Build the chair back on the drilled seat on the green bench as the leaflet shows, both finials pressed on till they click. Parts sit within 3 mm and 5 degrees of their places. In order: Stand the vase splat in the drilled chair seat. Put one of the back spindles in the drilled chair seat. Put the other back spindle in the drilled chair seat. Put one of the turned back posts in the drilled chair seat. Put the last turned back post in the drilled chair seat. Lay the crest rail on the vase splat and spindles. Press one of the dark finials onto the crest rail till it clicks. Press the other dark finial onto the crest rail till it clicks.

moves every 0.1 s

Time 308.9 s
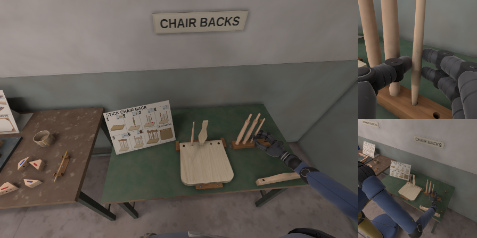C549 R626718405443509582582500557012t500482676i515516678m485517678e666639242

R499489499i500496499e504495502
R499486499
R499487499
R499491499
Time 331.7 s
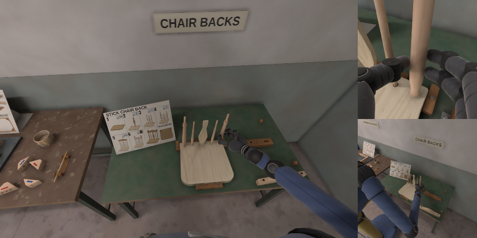C549 R569711402459540582589499546023t500477677i515523678m485523677e659648240

R499499499t500493500i500506500m500506500
Rt500493500
Rt500495500i500504500m500503501
hold
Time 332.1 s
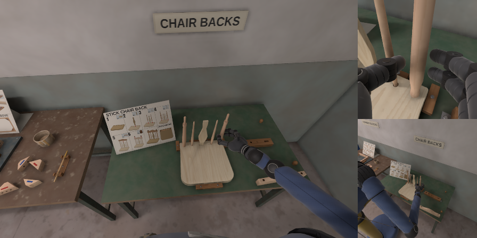C549 R569711402459540582589499546036t500470676i515528678m485528677e659648240

R502497493
R507496485t500496500i500504500m500504500
R513495473500501500500t500494500i500506500m500506500
R518494465500503500500m500506500
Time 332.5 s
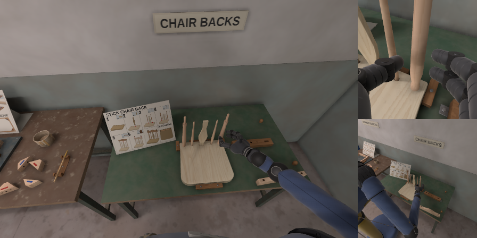C549 R572710396459540582589499545043t500466676i515532678m485532678e662645234

R520496465499508500500
R520500471498514501500
R517503478498518501500i500501500e490508469
R515504482499519501500
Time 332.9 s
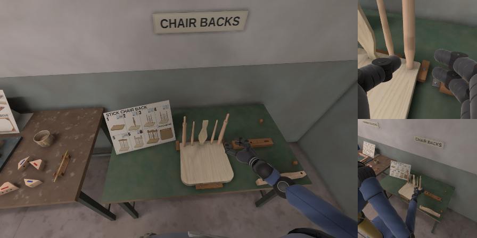C549 R581710385473542586596501529049t500463676i515535678m485535678e663642221

R515503484499519501500
R515504483498519501500
R515504483498520501500
R515503483498520500500
